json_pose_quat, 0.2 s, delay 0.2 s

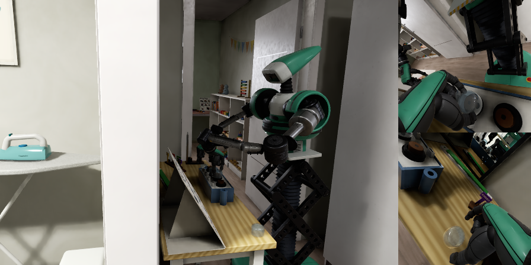R 372 -330 55, 0 0 -100, 94 35 0, 53, tips 15 0 124, 15 93 125, 6 43 74, -10 40 66, -21 39 60. L 402 42 110, -1 -3 -100, 75 66 -2, 29, tips 16 -15 124, 16 -73 125, 6 -45 62, -10 -43 56, -22 -42 51. Base. Camera 826 1310 549, -24 -95 -18, -97 24 3
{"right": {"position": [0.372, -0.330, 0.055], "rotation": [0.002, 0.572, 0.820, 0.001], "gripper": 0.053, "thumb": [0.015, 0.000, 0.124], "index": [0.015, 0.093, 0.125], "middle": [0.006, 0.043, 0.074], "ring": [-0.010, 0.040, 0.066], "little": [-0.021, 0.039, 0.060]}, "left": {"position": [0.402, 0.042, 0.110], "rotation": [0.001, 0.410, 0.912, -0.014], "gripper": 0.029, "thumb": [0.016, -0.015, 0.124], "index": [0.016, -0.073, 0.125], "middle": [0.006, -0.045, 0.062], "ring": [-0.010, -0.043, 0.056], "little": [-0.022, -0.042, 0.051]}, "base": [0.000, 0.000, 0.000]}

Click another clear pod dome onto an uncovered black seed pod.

{"right": {"thumb": [0.015, 0.001, 0.124], "middle": [0.006, 0.044, 0.074]}, "left": {"position": [0.404, 0.040, 0.101], "rotation": [-0.019, 0.409, 0.912, -0.011], "gripper": 0.013, "thumb": [0.017, -0.045, 0.118], "index": [0.019, -0.044, 0.116], "middle": [0.006, -0.044, 0.063], "little": [-0.021, -0.041, 0.051]}}
